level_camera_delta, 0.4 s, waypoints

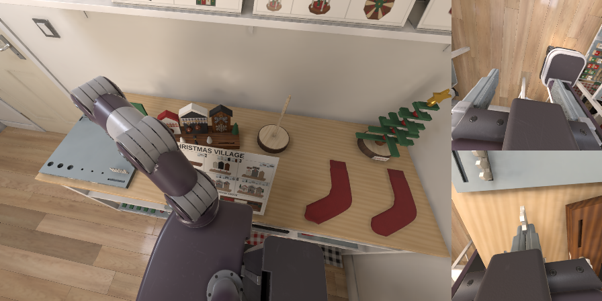R -386 748 403, 4 100 0, 6 0 100, 5. L -432 628 -452, 0 100 0, 17 0 98, 94. Base. Head -80 59. Camera 836, 0 86 52, 100 0 0

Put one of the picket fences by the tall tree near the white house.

R552505586501492496495 L500500500500500500500 B500500500
